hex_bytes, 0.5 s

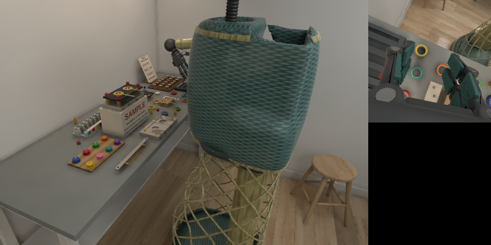R 34 548 1679, 52 84 -15, -28 0 -96, 62. Base. Camera 1575, 1 49 87, 100 -2 0

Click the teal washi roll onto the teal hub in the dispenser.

7357E48C084F9A57A0733800800800
